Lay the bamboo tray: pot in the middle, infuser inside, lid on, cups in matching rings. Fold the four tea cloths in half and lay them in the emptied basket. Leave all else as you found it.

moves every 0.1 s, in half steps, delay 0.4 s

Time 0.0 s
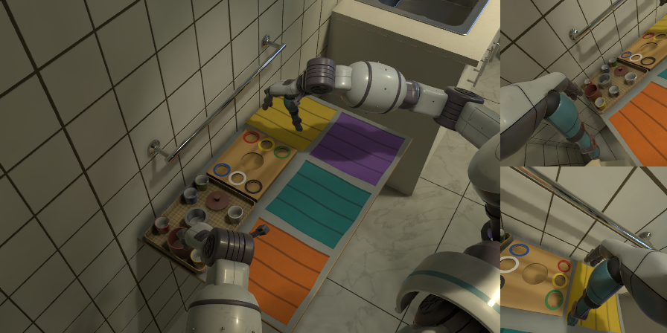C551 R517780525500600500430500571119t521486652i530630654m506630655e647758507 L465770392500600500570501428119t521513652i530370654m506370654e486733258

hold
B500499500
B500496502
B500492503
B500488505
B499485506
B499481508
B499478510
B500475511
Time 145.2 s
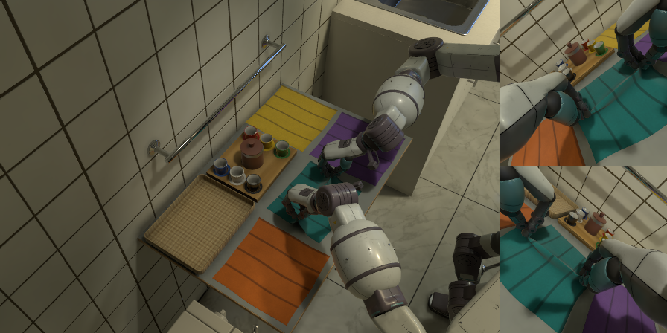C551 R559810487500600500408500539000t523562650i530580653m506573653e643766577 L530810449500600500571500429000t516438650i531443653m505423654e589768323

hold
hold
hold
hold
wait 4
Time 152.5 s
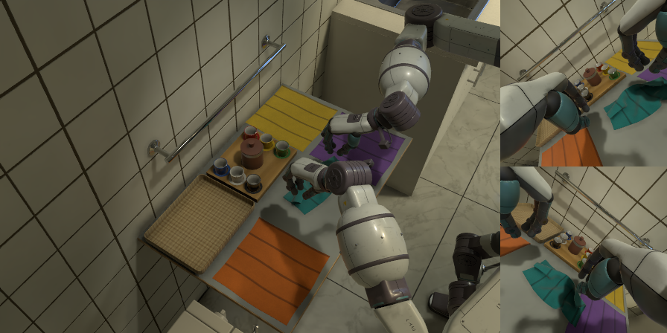C551 R557782490488599506410486542011t521542653i530574654m506574654e632737582 L528781451490599508571513431013t520459653i531425655m506425654e585761323

R500516516491518505500t500490500i500510500m500510500e509506505 L501518520501496494500i500493500m500493500
R500518514491518505500e505490507 L501518520501496494500
R500518514491518505500e505492505 L499520518503494495500
R502518516490518503500 L499518518503494495500
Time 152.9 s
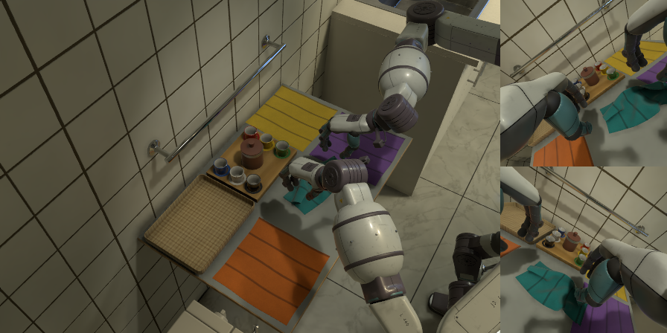C551 R557786492485599501417487555040t521528653i530588654m506588654e634736584 L528785455494599509574510434040t521472653i530411655m506411654e584764327

R502520516490518503500 L501518518501496494500
R500520516491520505500e509508505 L499518518501496494500
R500520516491520505500e503490506 L499520520501496494500
R500516516491518505500e505492505 L501520518501496494500
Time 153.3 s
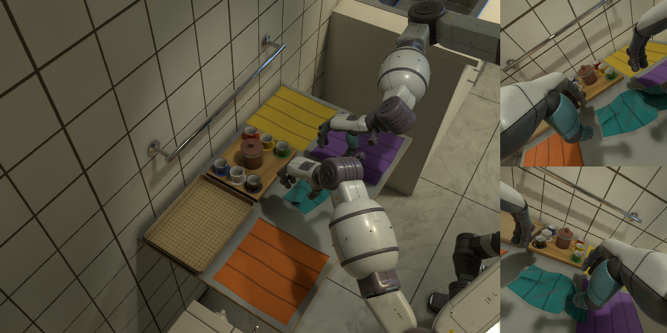C551 R557790496481598496426489566059t521519653i530598654m506598654e636736585 L528789460498599510577508436054t521479653i530405655m506404654e583768331

R502520516490518503500e511510504 L501520518501494494500
R502520516490518503500e513518504 L499518518503494495500
R500518514491516505500 L499516518501496496500
R500516512491516505500 L500516516501496496500
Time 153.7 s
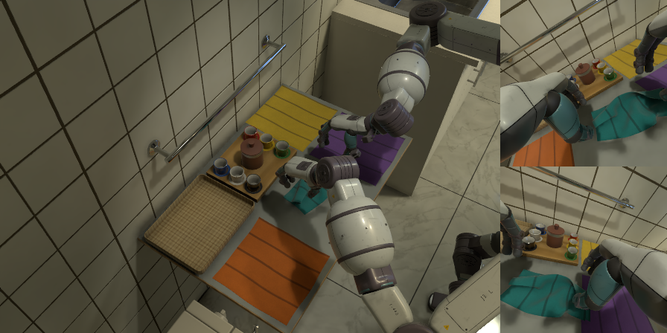C551 R557794499477597491437492577059t521518653i530598654m506598654e638737586 L528793464503599511579505439054t521479653i530405655m506404654e582771335

R501514510492514503500 L500514514501496496500
R501512510494512503500 L500514512501496496500
R501508508496508503500 L499508508
R501506504498504500500 L501504506
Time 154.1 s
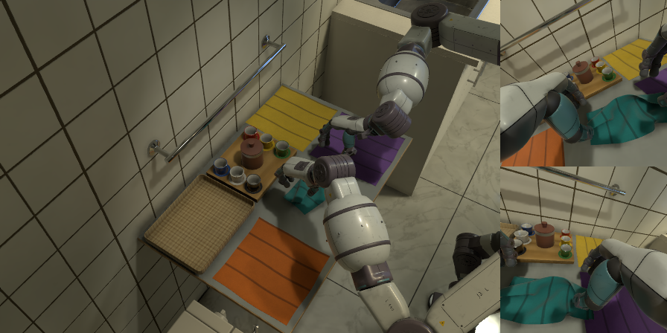C551 R557798502472595487447496585059t521518653i530598654m506598654e640740587 L528797468507599513581502442054t521479653i530405655m506404654e582774339

hold
hold
hold
R498512500502502498500e491496495
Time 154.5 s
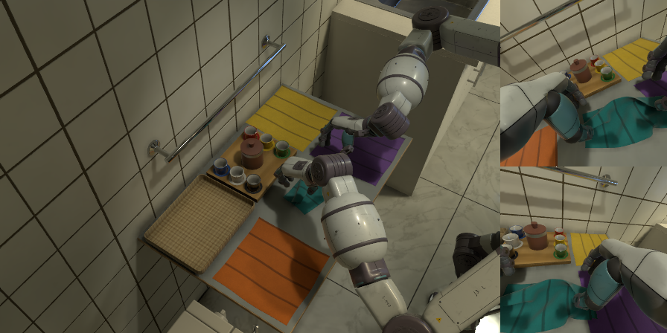C551 R557801504469594485455499589059t521518653i530598654m506598654e642743587 L528799470509599514583500444054t521479653i530404655m506404654e581776342

R498522498503502493500e481490493
R495530497503502491500e474482490 Le498496498
R495530497502502490500e474486486 L500502500500500498500
R496530499504504489500e471482484
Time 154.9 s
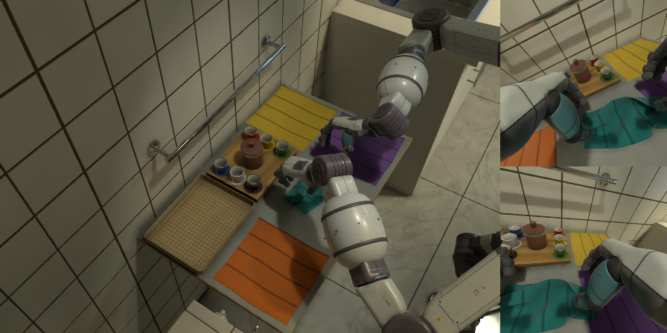C551 R557801504469594485456499590059t521518653i530598654m506598654e642743587 L528799471509599514583500444054t521479653i530404655m506404654e581776342

R498534498504502489500e469480482
R493528497505502491500e473486484
R498526498503502491500e482500487
R498518498503502493500
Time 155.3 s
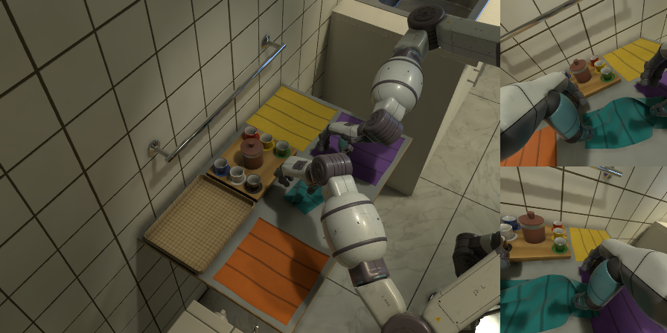C551 R557808504475596488458500591059t521518653i530598654m506598654e637741585 L528800471510599514583500444054t521479653i530404655m506404654e581776342

R498512498
hold
hold
hold
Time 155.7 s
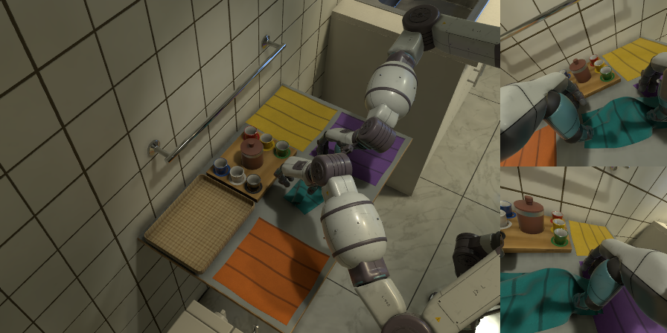C551 R556814504481598491459500591059t521518653i530598654m506598654e632738582 L528800471510599514583500444054t521479653i530404655m506404654e581776342

Rt500503500i500497500m500497500
R500502500t500504500i500499500m500499500
R500504500t500508500i500496500m500498500
Rt500502500i500498500m500498500
Rt500504500i500495500m500495500
Rt500503500i500496500
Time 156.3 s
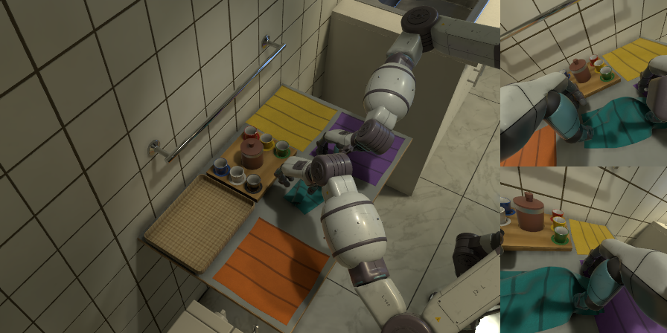C551 R556815504482598492459500591058t521519653i530597654m506598654e631739581 L528800471510599514583500444054t521479653i530404655m506404654e581776342

Ri500496500m500495500
Rt500501500i500499500m500499500
Rt500505500i500497500m500498500
Rt500501500i500498500m500498500
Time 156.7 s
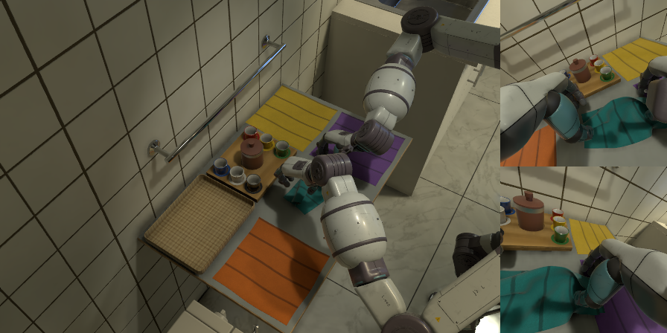C551 R556815504482598492459500591050t521524653i530594654m506594654e631739581 L528800471510599514583500444054t521479653i530404655m506404654e581776342

Rt500504500i500497500
Rt499500500i500500501m500499500
Rt500501500i500498500m500497500
Rt500504500i500497500m500498500
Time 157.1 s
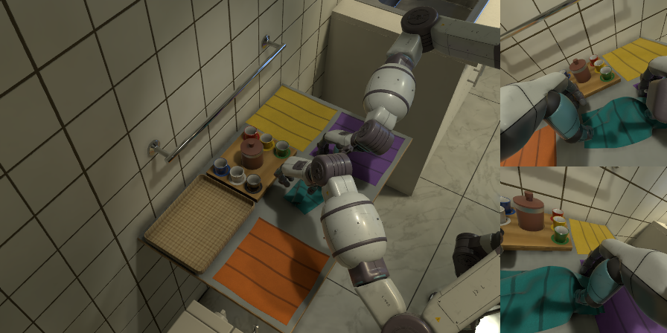C551 R556815504482598492459500591041t522528653i530589654m506590654e631739581 L528800471510599514583500444054t521479653i530404655m506404654e581776342

Rt501510498i500493498m500496499
Rt501514497i500491498m500496499
Rt501512497i500492498m500495499
hold
Rt500504499i500497500m500497500
Rt500503500i500498500m500497500
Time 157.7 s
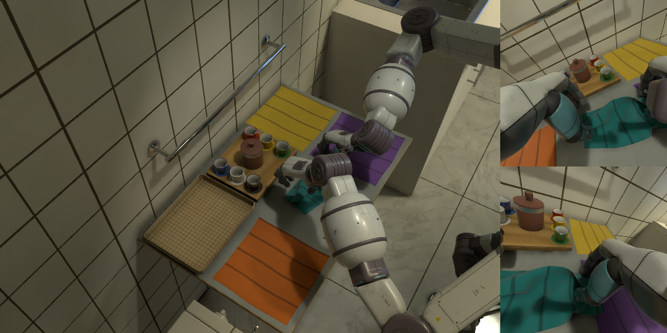C551 R556815504482598492459500591032t522533653i530585654m506586654e631739581 L528800471510599514583500444054t521479653i530404655m506404654e581776342

Rt500503500i500498500
Rt500503500i500497500m500497500
Rt500503500i500497500m500497500
Rt500503500i500497500m500497500
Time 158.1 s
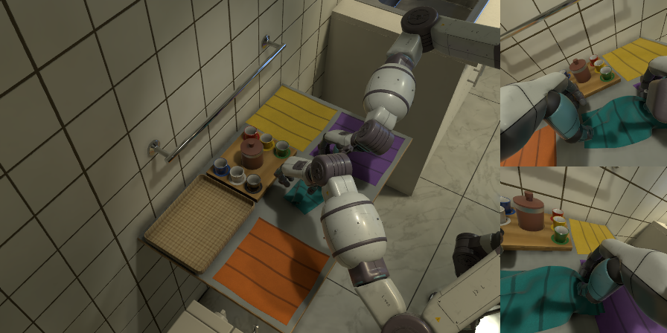C551 R556815504482598492459500591014t523545650i530577652m506582653e631739581 L528800471510599514583500444054t521479653i530404655m506404654e581776342

Rt500504499i500497499m500497499
Ri500497499m500496499
Rt499504499i500497499
Ri500498500
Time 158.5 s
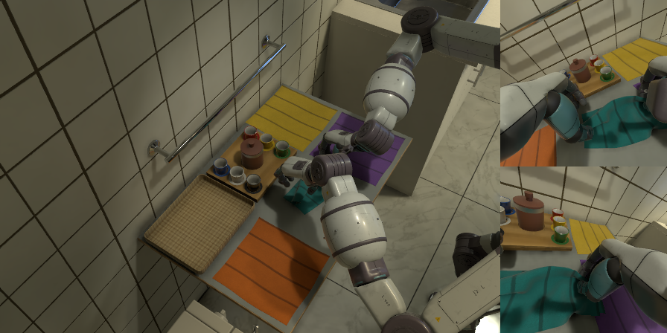C551 R556815504482598492459500591007t523548650i530574653m506578653e631739581 L528800471510599514583500444054t521479653i530404655m506404654e581776342

Ri500498500
Rt500503499i500497500m500498500
hold
Rt500504499m500497500
Ri500497499
Rt500505499i500496499
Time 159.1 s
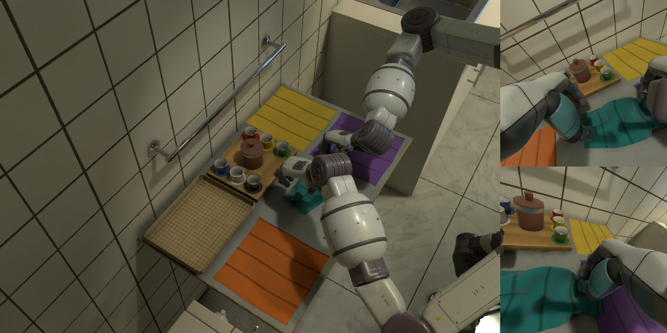C551 R556815504482598492459500591002t523550650i530571652m506575653e631739581 L528800471510599514583500444054t521479653i530404655m506404654e581776342

Rm500497499
hold
Rt500506498
R500498502500496498500
R500496502502492498500
R498490502504484497500
R498486502503480495500i499495498
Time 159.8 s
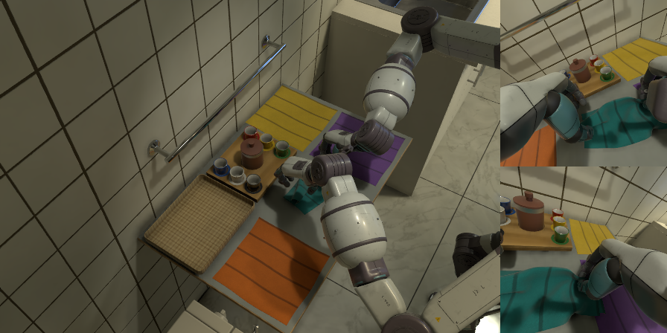C551 R556815504482598492459500591001t523550651i530570653m506573653e631739581 L528800471510599514583500444054t521479653i530404655m506404654e581776342

R498484502505476493500
R498486500505476495500
R498484500503476495500
R498484502503474493500
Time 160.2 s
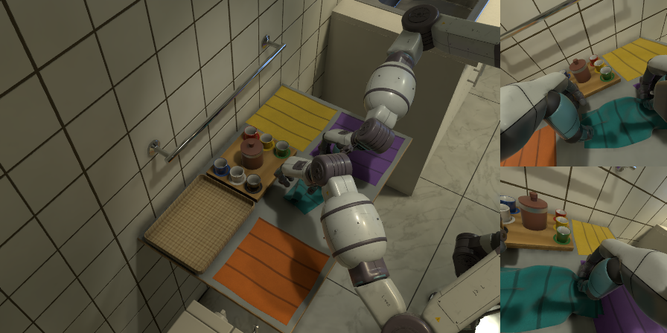C551 R556814504484598492454499589001t523550651i530571653m506573653e632737582 L528800471510599514583500444054t521479653i530404655m506404654e581776342

R498484502505474495500
R498484502505476495500
R498484502503476495500
R498482502503474495500
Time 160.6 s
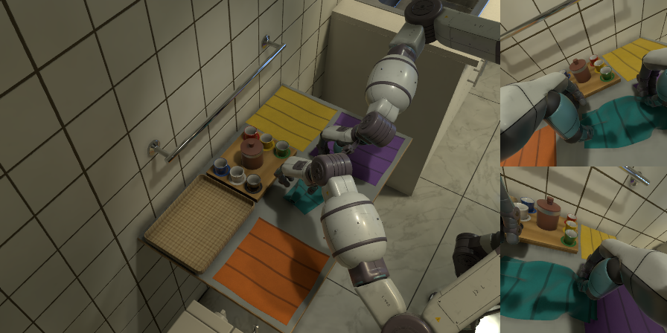C551 R556811504489599494439498579001t523550651i529571653m506572653e633732584 L528800471510599514583500444054t521479653i530404655m506404654e581776342

R498484502503474493500
R498484502503476493500
R498486500503478495500
R498488500503480495500
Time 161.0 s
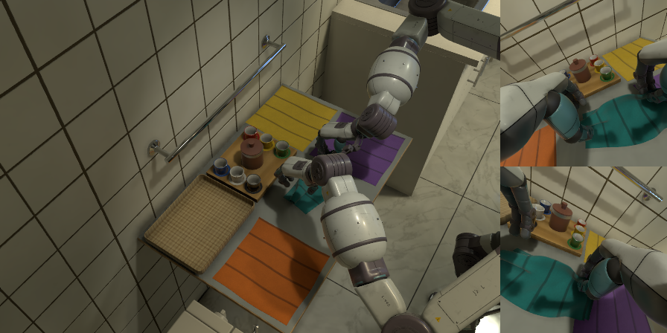C551 R555808505494600496425498566001t523550651i529571653m506572653e635727587 L528800471510599514583500444054t521479653i530404655m506404654e581776342

R498490502504486497500
R500494502502490498500
hold
hold
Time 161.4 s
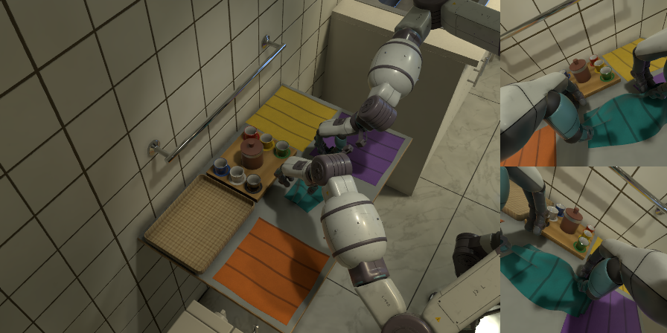C551 R555805505499600498414500551001t523550651i529571653m506572653e637722589 L528800471510599514583500444054t521479653i530404655m506404654e581776342

hold
L499510504498498498500t500499500i500501500m500501500
L499522508496498499500
L499532510495498497500
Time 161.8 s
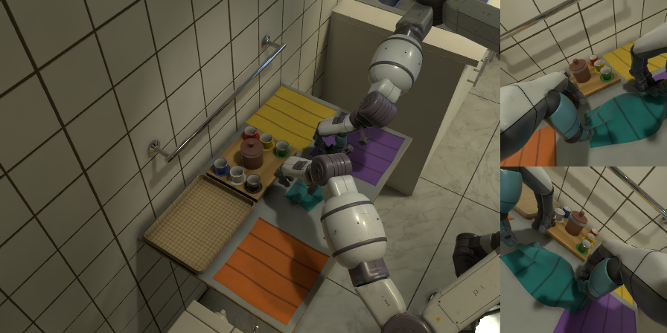C551 R555803505501600500410500544001t523550651i529571653m506572653e638720590 L528800471510599514583500444054t521479653i530404655m506404654e581776342

L499534510493498497500
L502534512493498497500
L502532512493498497500
L501530510493498497500
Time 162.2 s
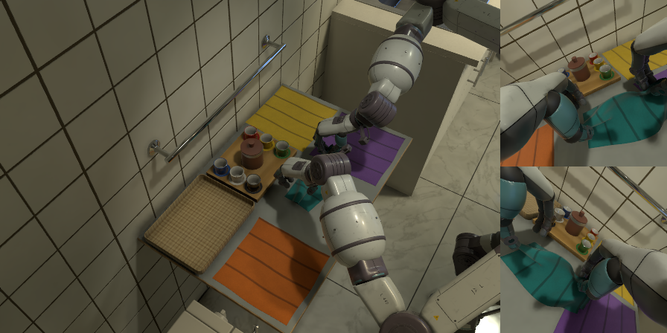C551 R555803505500600500410500544001t523550651i529571653m506572653e638720590 L528803472511599512583498445053t521479653i530405655m506405654e581777344

L499526510495498497500
L499520508495498497500
L501512504
L500506500
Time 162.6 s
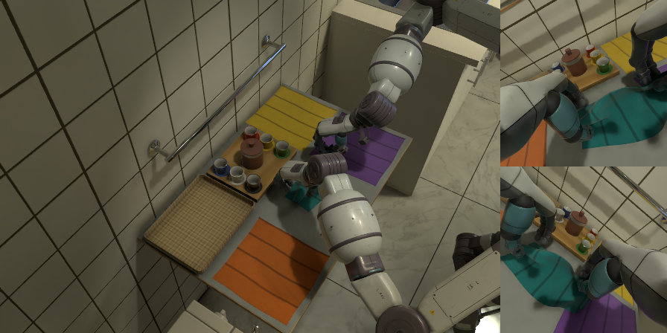C551 R555803505500600500410500544001t523550651i529571653m506572653e638720590 L529810474513599508584493447053t521478653i530405655m506405654e581779348

L500502500
hold
hold
Lt500499500i500502500m500502500
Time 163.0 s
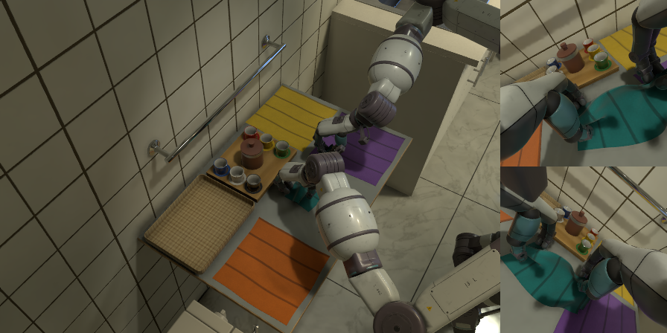C551 R555803505500600500410500544001t523550651i529571653m506572653e638720590 L529814475515599505585490448053t521478653i530405655m506405654e580781351

Li500501500m500501500
Lt501494500i500504500m500502500
L500502500t500498500i500502500m500502500
Lt500496500i500504500
Lt500501500i500499500
Lt500499500i500502500m500501500
hold
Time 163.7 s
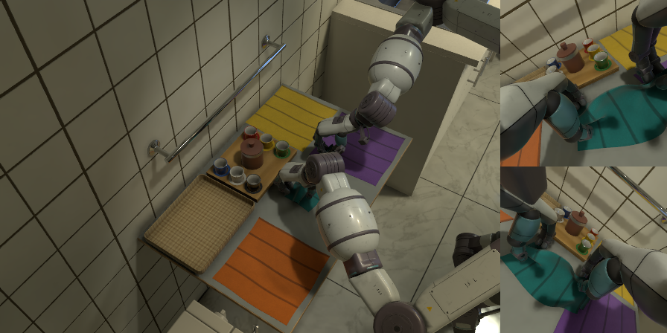C551 R555803505500600500410500544001t523550651i529571653m506572653e638720590 L529814475515599505585490448050t521477653i530407655m506407654e580781351

Lt500495499i500505499m500502499
Lt500498500i500501500m500502500
Lt500497500i500502500m500501500
Lt500501501i500500501
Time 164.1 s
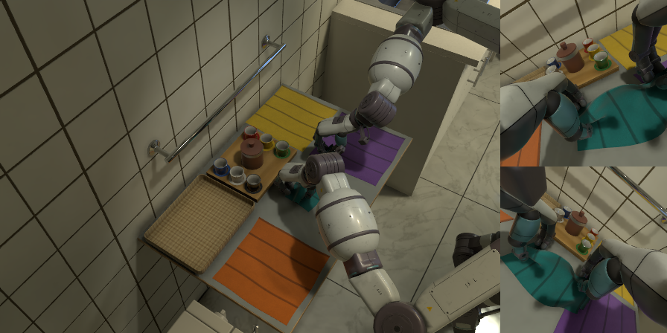C551 R555803505500600500410500544001t523550651i529571653m506572653e638720590 L529814475515599505585490448045t521475653i530410655m506409654e580781351

Lt500498500i500502500m500503500
L500502500t500498500i500502500m500501500
Lt501491499i500506499m500503500
Lt501486497i500509498m500504499
Li500509498m500505499
Lt500491498i500507499m500505499
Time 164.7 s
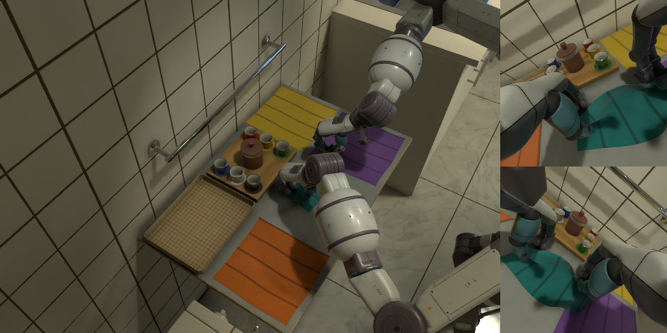C551 R555803505500600500410500544001t523550651i529571653m506572653e638720590 L529814475515599505585490448040t521472653i530413655m506411654e580781351

Lt500495499i500504499
Lt500496500i500503500m500503500
Lt500496500i500503500m500503500
Li500503500m500503500
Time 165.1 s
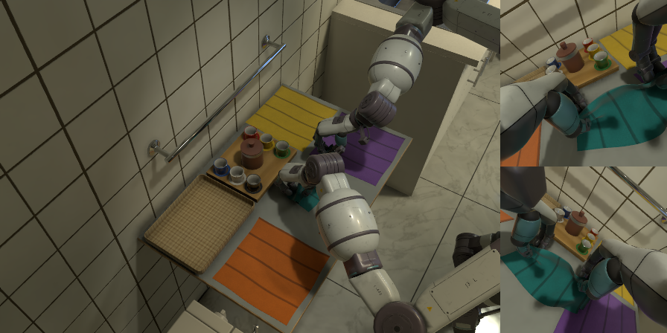C551 R555803505500600500410500544001t523550651i529571653m506572653e638720590 L529814475515599505585490448021t522459651i530421653m506415653e580781352

Lt500496499i500504499m500504500
Lt500496499i500504499m500504500
Li500504499
Lt500497500m500502500
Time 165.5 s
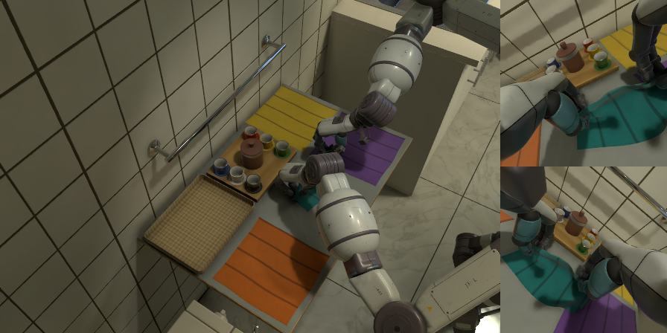C551 R555803505500600500410500544001t523550651i529571653m506572653e638720590 L529814475515599505585490448011t523454650i530426653m506420653e580781351

Li500503500m500502500
Lt500496499i500504499
Lt500495498m500502499
Li500505499m500502500
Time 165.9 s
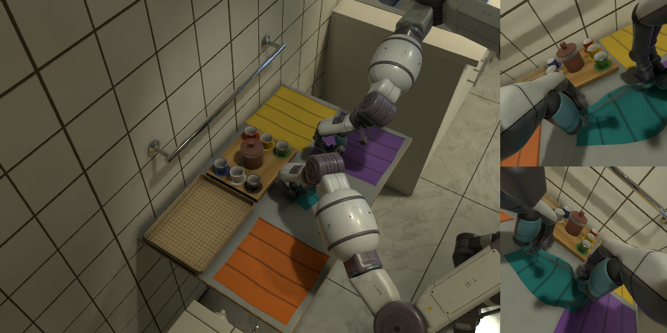C551 R555803505500600500410500544001t523550651i529571653m506572653e638720590 L529814475515599505585490448004t522451650i530429652m506424653e580781351

Lt501495499
Lm500502500
Lt501494499
Lt501493498i499506498m500502499
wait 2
Lm500502500
R500498500 L500498498
R500496500 L500492498500502502500
R500490500500498502500 L499484496501504504500i500507498e495486491
R500486500501498504500 L501474496501504504500t501493498
R500482500499498504500 L501468494503506506500
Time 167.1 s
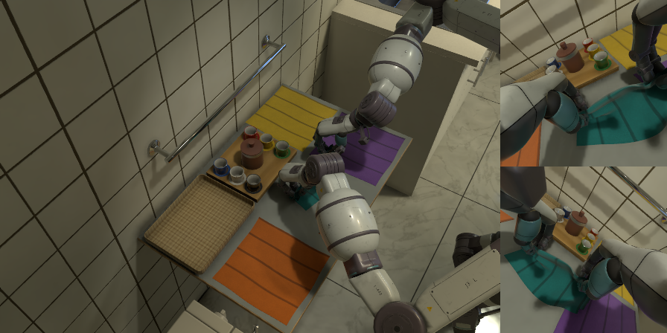C551 R555803505500600500410500544001t523550651i529571653m506573653e638720590 L529814475515599505585490448002t521451651i529429653m506428653e580781351

R502482500 L503468493503508506500
R502480500500498502500 L503466491501508506500m500501500
R502480500501498504500 L501464494501508506500i500507498
R500482500499498504500 L501466494503508506500
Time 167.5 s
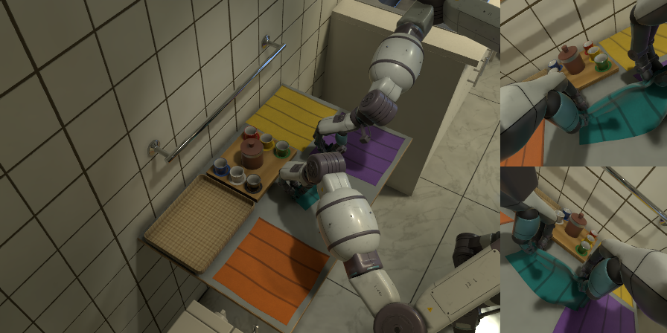C551 R555801505499600500410499543001t523550651i529571653m506573653e639719590 L528811475513599505584492446001t521451651i529430653m506429653e580779350

R500482500499498504500 L503466493503508506500t502492498
R502480500 L503466493503508506500
R502480500501498504500e505484503 L501466492503508506500i500508498
R500480500 L501466492501508506500m500501500
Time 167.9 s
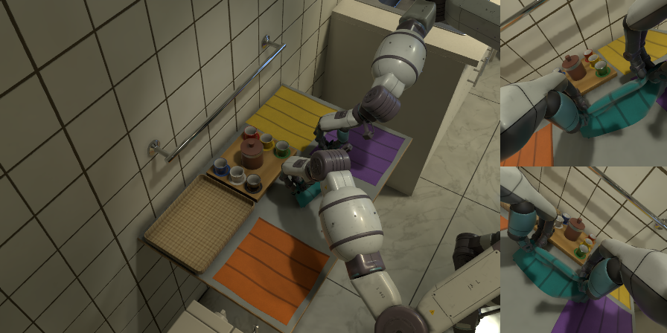C551 R555797505497600500409497542001t523550651i529571653m506573653e640717592 L529804473508599506581497441001t521451651i530430654m506430653e579776347

R500480500501498504500 L501466492501508506500
R500482502 L501468494503506506500t501491497i499509497m500502499
R500482502498498502500 L501468494503506506500
R500484500498498502500 L503472493501506506500
